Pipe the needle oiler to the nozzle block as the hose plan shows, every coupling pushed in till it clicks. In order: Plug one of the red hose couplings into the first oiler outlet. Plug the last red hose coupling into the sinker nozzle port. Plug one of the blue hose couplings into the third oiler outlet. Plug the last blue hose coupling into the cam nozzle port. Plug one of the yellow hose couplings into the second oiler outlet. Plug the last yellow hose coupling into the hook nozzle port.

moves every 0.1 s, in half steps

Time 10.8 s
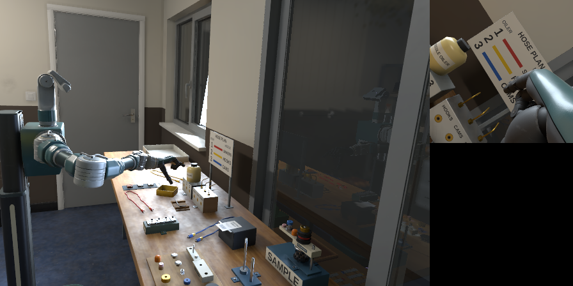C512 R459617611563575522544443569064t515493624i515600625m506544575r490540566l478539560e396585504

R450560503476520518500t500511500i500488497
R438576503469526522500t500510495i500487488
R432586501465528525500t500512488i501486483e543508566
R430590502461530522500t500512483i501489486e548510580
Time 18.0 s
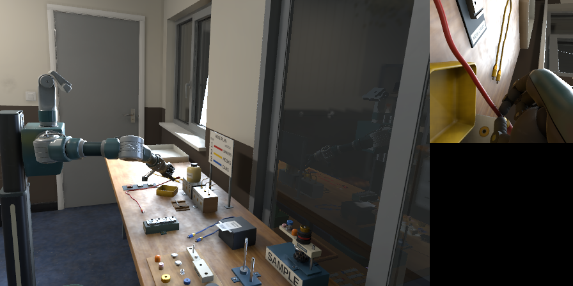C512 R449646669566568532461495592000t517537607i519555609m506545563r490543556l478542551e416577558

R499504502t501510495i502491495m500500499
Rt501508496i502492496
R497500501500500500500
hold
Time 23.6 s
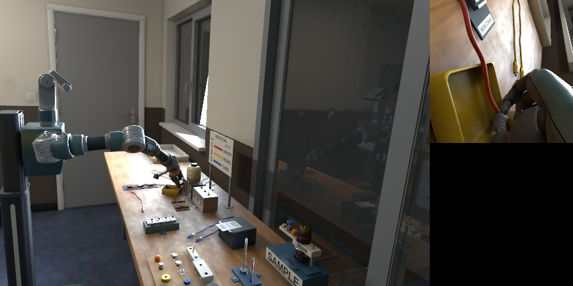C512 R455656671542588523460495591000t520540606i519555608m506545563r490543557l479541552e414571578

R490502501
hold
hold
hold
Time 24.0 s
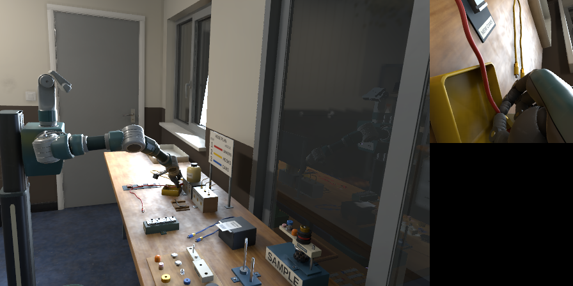C512 R455657671541588523459495591000t520540606i519555608m506545563r490543556l478542551e414571578

R489500498501500496500t499511493i503487492
R483500496503500492500t498509495i502489494m500500499
R477500495506500487500t498506497i502492496
R472498491507502486500t498504497i501493496
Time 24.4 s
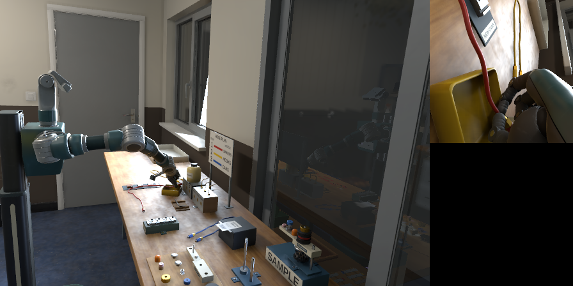C512 R452656670547585525460495591000t521540606i521555609m506545562r490543556l478542551e414570575

R472502491506502487500t497503498i499495497m500500501
R482498495505502489500m500500502r499500501l500499501
R489498498t497503499i500496498
Rt497502499m500500503r500499502l501499502
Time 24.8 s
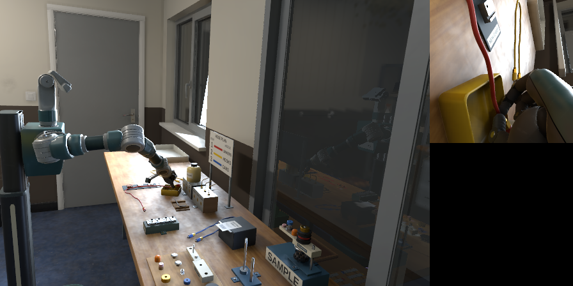C512 R449656669552581527461495592000t521539606i519555609m506545564r490543557l478541552e415569571

Rm500499503r500499502l501499502
R497498501r500499502l501499502
Rt498503498r500499502
R497498501499496502500t498505497i501493496r500500501
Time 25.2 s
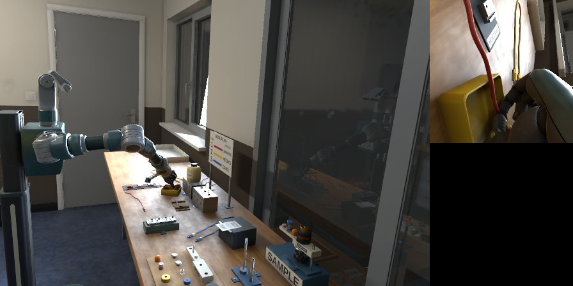C512 R449656669552581527460495592000t520539606i519555609m506544567r490541560l479540554e415569571

R499498502498490503500t498506497m500501498r500501498l500501499
R503498502496486509500l500501498
R505498503494482513500m500500497
R505498503494478513500m500501498r500501498l500501498
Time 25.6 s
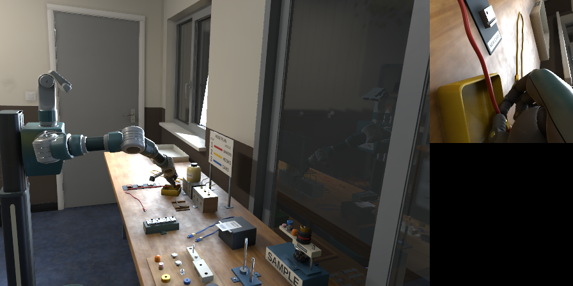C512 R450656669544585529452495588000t520539606i519555609m506544565r490543558l478541552e415571572

R504498505494478513500
R502498504495484511500
R501498503496490507500
R500498500498494503500
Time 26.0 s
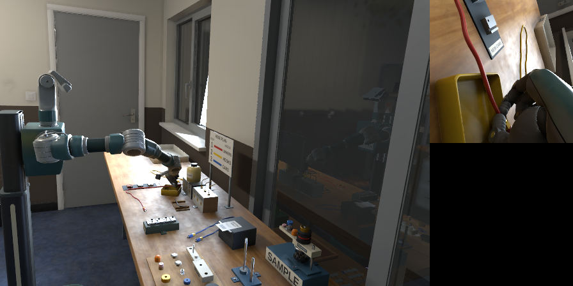C512 R450656670533589531442494581000t520539606i519554609m506545563r490543556l478542551e415574575

hold
hold
hold
R501500503498500503500
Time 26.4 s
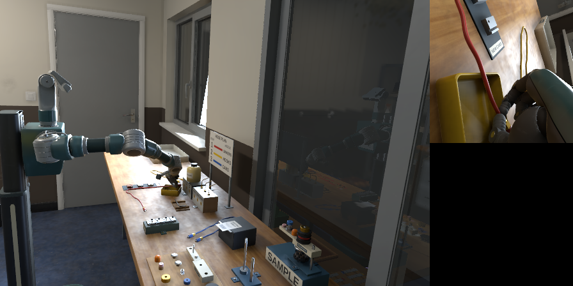C512 R450656670532589531441493580000t520539606i519554609m506545563r490543556l478542551e415575575

R504502505497500505500
R502502504497498505500
hold
R497498501500500500500
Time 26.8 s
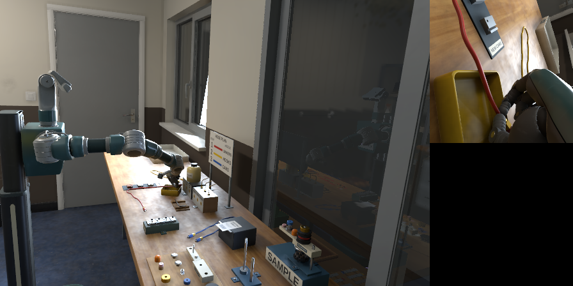C512 R451656670529591530440493580000t520540606i519554609m506545563r490543556l478542551e414576578

hold
R497496501
R494484498503504495500
R492468495504508491500
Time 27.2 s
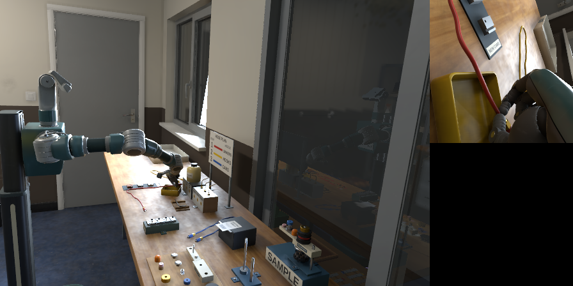C512 R451654670532590530442493581000t520540606i519554609m506545563r490543556l478542551e414574576

R489452483504514483500
R488442468504524479500t498507496i502492495
R486442445503536481500
R486452431504544483500t498508495i502490494
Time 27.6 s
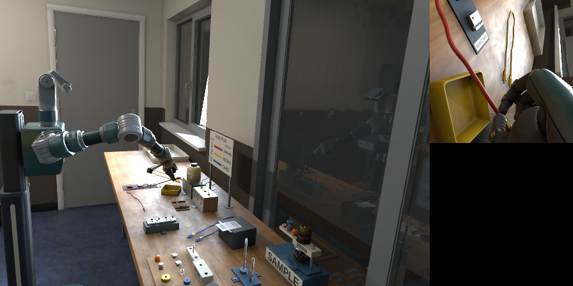C512 R449642661550583524460498592000t521540606i519555609m506545563r490543556l478542551e412557567

R486470434503540488500t499510494i502489493
R487482446502534494500t499511493i502488492
R489488452501530496500t499512492i503487491e487468480
R484494444499534497500t499514491i503486490e494484462
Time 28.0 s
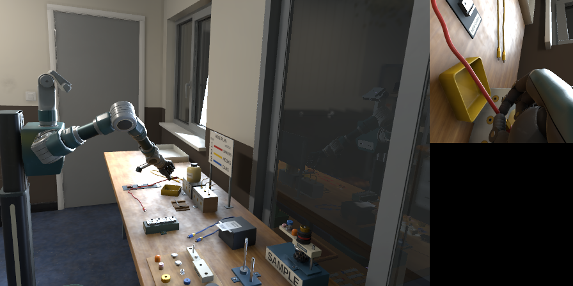C512 R448638648559580512485497599000t520540606i519554609m506545563r490543556l478542551e408544561

R476502424499544502500e499498447
R470514415500548507500e505520434
R466524413502550511500e512548419
R465538419506548513500e516576414
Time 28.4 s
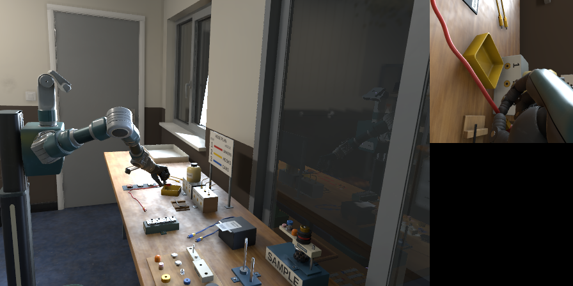C512 R441642629554584492521496598000t520540606i519554609m506545563r490543556l478542551e409549546

R464548428507544514500e515596416
R462556437509538515500e507606423
R464558443511534517500t499509494i502489493m500500499r500500499e497608421
R470556454512526515500t498506497i501492496e490590438
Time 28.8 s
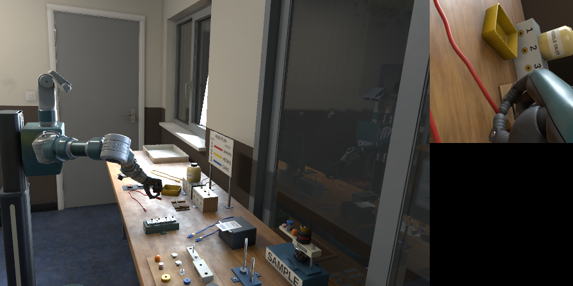C512 R433655615540591486547493588000t520540606i519554609m506545563r490543556l478542551e410570529

R481550471510516514500e489562462
R488542485509508511500e492540480
R494534494509504508500e494526487
R497522498
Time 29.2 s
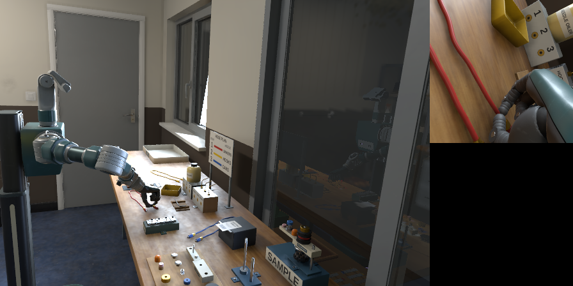C512 R431664612532594490553491584000t520540607i519554609m506545562r490543556l478542551e409580522

R497510501503500502500
R497502501
hold
hold
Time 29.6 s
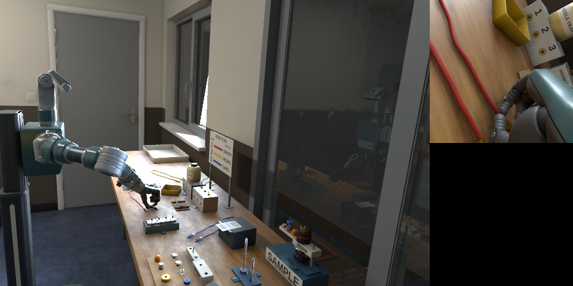C512 R431664612532594491553490584000t520540607i519554609m506545562r490543556l478542551e408581522

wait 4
Rt498505497i501494496m500499501r500500501l500500501
R497500501t498500498i501499497m500501503r500500503
Rt497494500i499506498m500499509r500498507l501498505
Rt497492502i499507499m500499507r500497508l501497507
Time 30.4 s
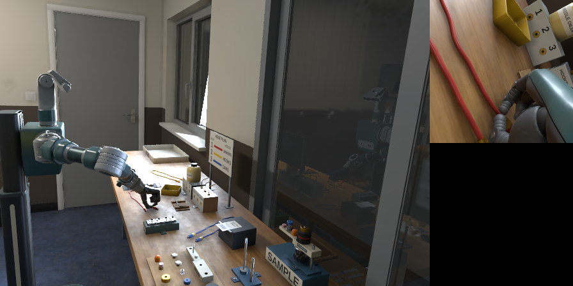C512 R431664612532594491553490584000t520539606i519555609m507545564r490543558l478542552e408581522

Rt497492502i499507500r500498506l501498506
Rt499496500i499504500m500500502r500498503l500499504
Rt500498499i500501500m500500502r500500502
hold
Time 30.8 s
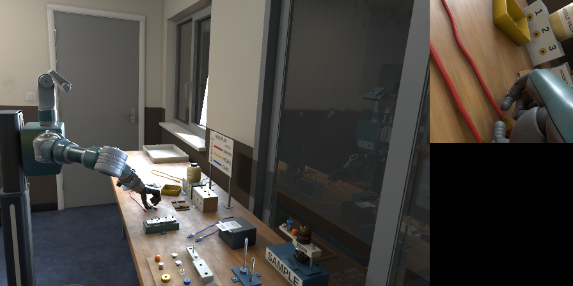C512 R431664612532595491553490584007t517532607i518563608m507544571r490540565l478539559e408581522

R497492501m500500502
R497476501m500500502
R497456501
R499438502m500500502
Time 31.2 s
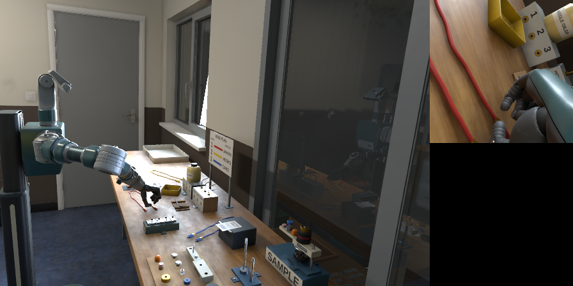C512 R431661612532595491553490584007t517531606i518562608m507544573r490540566l478539559e407579520

R502434518497496498500t500496500i499504500e499456504
R506442545494488494500e512454537
R514462574491478489500e524464566
R518486596488472485500e531478587
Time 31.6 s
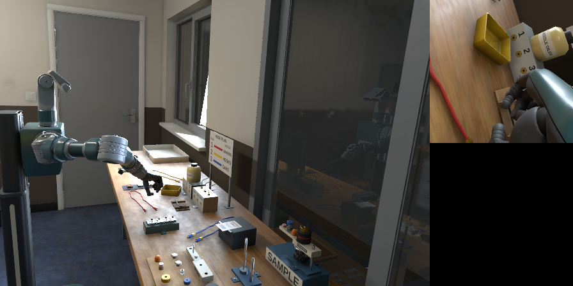C512 R433648620537593491545491589012t517528606i517566608m507544575r490540566l478539559e410570527

R521502607488470482500e531488606
R521508610486468481500e524492609
R519506601488470482500e514492598
R515504589491472485500
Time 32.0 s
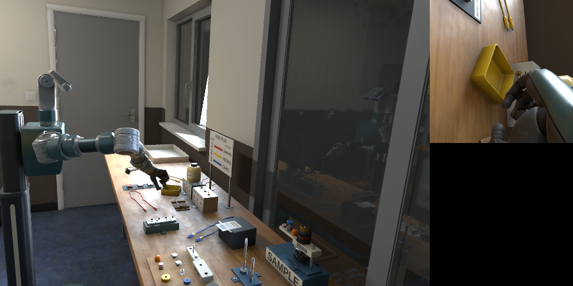C512 R438649641549587491525496597013t517528606i517566608m507544575r490540566l478539559e415567551

R513502571493478486500
R510502550495484489500
R505502529496490495500
hold
